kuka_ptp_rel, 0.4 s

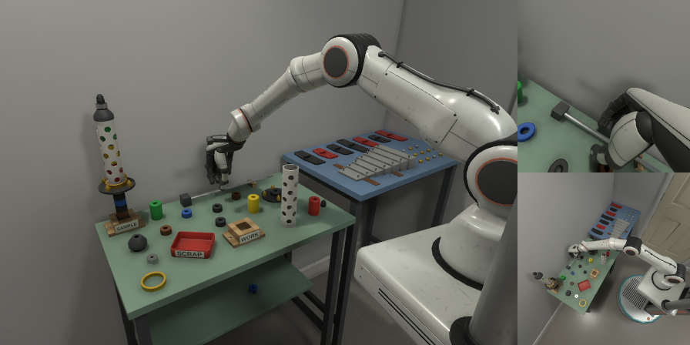R joints -18 61 64 -8 19 6, 839 279 785, -1 7 -100, 98 19 1, 40, tips 21 32 177, 30 93 179, 6 94 178, -17 95 173, -39 95 155. Torso joints 526. Base. Camera -230 553 1330, 84 -34 -42, -38 -93 0

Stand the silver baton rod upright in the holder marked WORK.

PTP_REL {A1 -0.07, A2 0.42, A3 -0.50, A4 -0.05, A5 0.09, A6 -0.16}
GRIP(23.6)
SET_thumb({thumb_x 0.6, thumb_y 6.9, thumb_z -1.0})
SET_index({index_x 0.0, index_y -3.9, index_z -1.5})
SET_middle({middle_x 0.0, middle_y -4.5, middle_z -0.5})
SET_ring({ring_x 0.0, ring_y -0.9, ring_z 0.0})
SET_little({little_x -0.1, little_y -1.8, little_z 0.0})
